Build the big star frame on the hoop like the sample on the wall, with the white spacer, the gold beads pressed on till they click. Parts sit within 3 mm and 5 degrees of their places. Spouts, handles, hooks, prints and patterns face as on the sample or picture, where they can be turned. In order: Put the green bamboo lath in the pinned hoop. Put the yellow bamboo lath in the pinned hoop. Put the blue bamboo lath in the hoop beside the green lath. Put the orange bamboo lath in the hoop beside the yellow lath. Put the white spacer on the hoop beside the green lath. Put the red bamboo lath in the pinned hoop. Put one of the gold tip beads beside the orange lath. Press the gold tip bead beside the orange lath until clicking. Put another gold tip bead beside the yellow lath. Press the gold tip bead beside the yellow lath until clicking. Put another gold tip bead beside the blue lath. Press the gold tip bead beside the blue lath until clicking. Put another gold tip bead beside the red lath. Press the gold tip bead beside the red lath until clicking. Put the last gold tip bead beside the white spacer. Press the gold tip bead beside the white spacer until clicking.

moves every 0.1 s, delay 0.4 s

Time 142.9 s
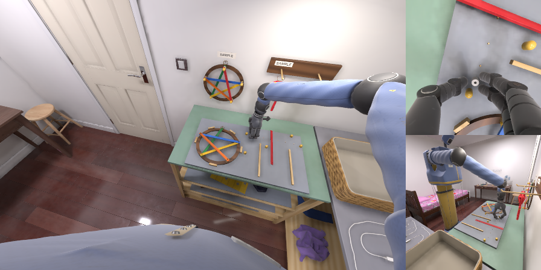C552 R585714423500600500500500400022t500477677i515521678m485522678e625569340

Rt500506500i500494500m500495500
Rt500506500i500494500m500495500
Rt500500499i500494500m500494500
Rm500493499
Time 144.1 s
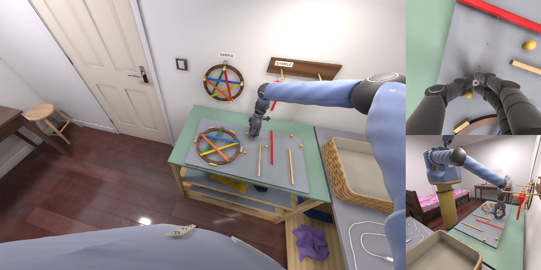C552 R585714423500600500500500400001t500488677i515510678m485512679e625569340

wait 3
R499495499
R499489499
R496481500502500499500e502489500
R492475501504500499500e504484500
R484474502508500499500
R473478503513499499500
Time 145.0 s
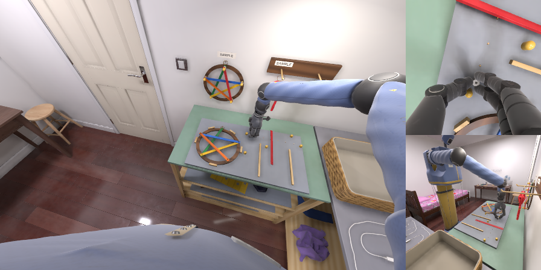C552 R585713423500600500500500400001t500488677i515511678m485513679e625569340

R461483506515499499500
R454487508513500500500
R450489510508500501500
R447490511504500502500e474503515
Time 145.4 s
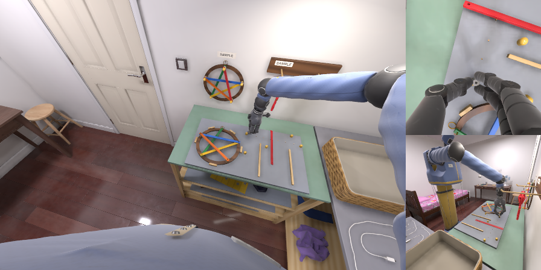C552 R580703424502600509500509400001t500488677i515511678m485513679e629562338

R447492511498500502500e463501520
R451493511491500501500e451504524
R455495511486500500500e439509527
R457498511484500500500e431511526
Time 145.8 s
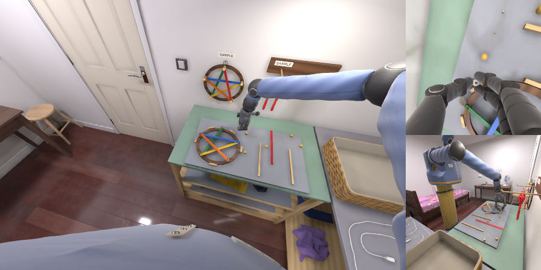C552 R560698429501597524501524403001t500488677i515511678m485513679e627560340

R465503508487500499500e436511520
R479507504493500499500
R491506501497500500500
R498503499
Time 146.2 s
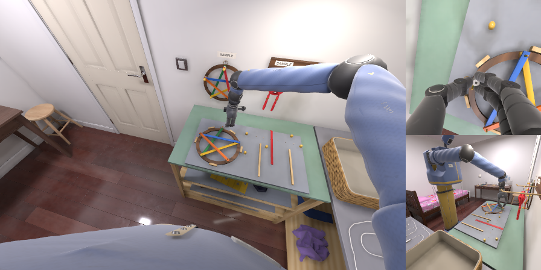C552 R540696433500599510500510401001t500488677i515511678m485513679e607561349

hold
hold
R498499500
R498501501
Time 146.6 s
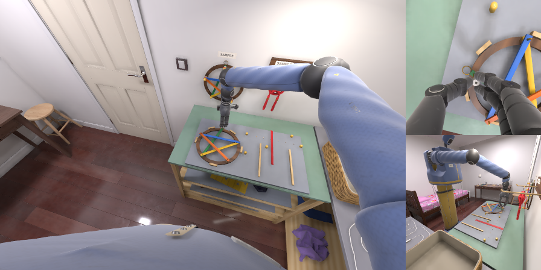C552 R533699435500600499501499400001t500488677i515511678m485513679e590565354

R499503502
R500503502
R500500501
hold
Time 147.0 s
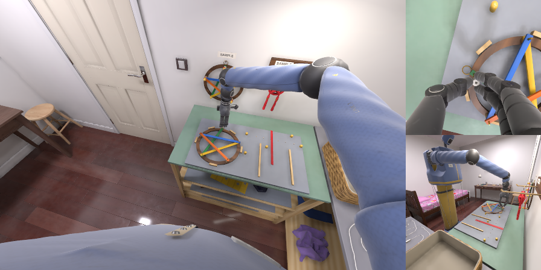C552 R533699435500600500501500400001t500488677i515511678m485513679e589565355

hold
hold
R499499499
R499500498
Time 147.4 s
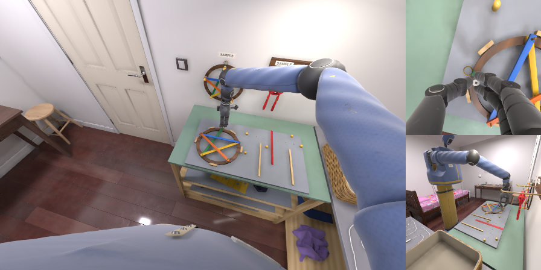C552 R533700436500600500501500400001t500488677i515511678m485513679e588566355

R500502498
R500505499
R499509499
R498513499
R499514499
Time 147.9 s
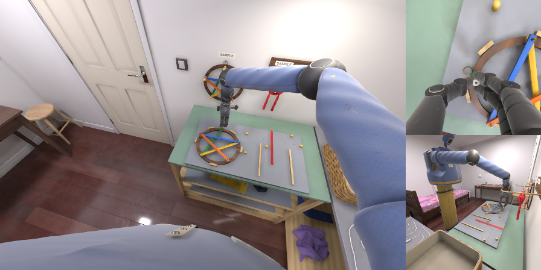C552 R533701436500600500501500400001t500488677i515511678m485513679e588566355

R499512499
R499506499
hold
hold
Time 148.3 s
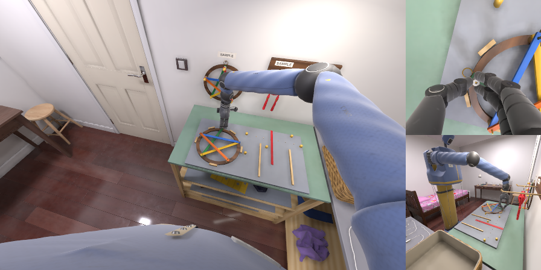C552 R533706436500600500501500400001t500488677i515511678m485513679e587569355

hold
R499499499
Rt500504499m500497499
Rt500499499i500501499m500500499
